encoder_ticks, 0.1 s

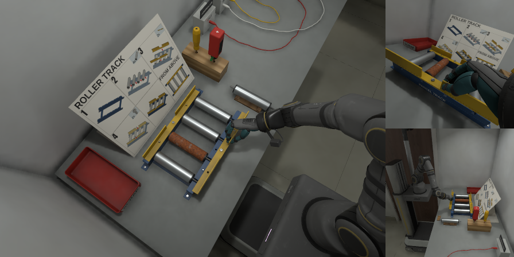R joints 29 29 -11 128 -91 -54 68, 415 -86 99, 7 49 -87, 99 8 13, 0, tips 14 34 104, 20 46 106, 5 43 105. Torso joints 557. Base. Camera 402 176 813, 19 -30 -94, -84 -54 0
2381,2374,1926,3503,1016,1438,2827,0,14,34,104,20,46,106,5,43,105,557,0,0,2048

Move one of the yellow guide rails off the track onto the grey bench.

2422,2403,1915,3529,1007,1373,2741,0,18,63,87,16,29,97,4,28,95,557,0,0,2048
